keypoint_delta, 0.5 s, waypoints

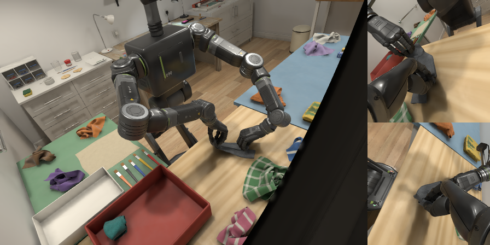R 20 738 719, -27 95 -15, 83 31 46, 1, tips 17 41 123, 21 58 126, 4 56 125, -13 51 122, -27 52 109. L 169 805 727, -19 98 2, 98 20 -9, 0, tips 15 -44 122, 20 -58 125, 4 -56 124, -13 -53 121, -28 -55 109. Base. Camera 1619, -11 64 76, 99 17 0

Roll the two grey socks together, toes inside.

R500500500505502502497499497t500514494i499488496m500495498r500500500l500500500 L496476499501499501501499502t501492497i500509497m500503499r500500500l500500500 B500500500
